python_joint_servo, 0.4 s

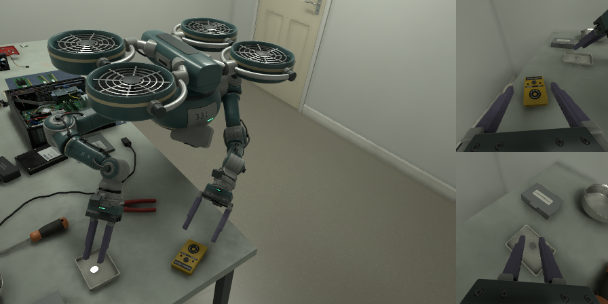R joints 17 88 -24 112 46 -76 -99, 352 -491 61, 40 -50 -77, -78 -62 0, 28. L joints 48 -18 -39 60 41 -48 156, 446 -224 72, 39 -80 -46, -90 -44 0, 80. Torso joints 447. Camera 934 -622 818, -58 56 -59, 63 77 10
right.servo_j([0.301, 1.540, -0.411, 1.959, 0.809, -1.330, -1.723])
right.gripper.move(0.028)
left.servo_j([0.832, -0.323, -0.685, 1.056, 0.712, -0.840, 2.721])
left.gripper.move(0.080)
torso.move(0.447)

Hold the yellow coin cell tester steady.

right.servo_j([0.296, 1.541, -0.393, 1.959, 0.816, -1.338, -1.731])
left.servo_j([0.839, -0.320, -0.691, 1.060, 0.714, -0.844, 2.731])
torso.move(0.419)
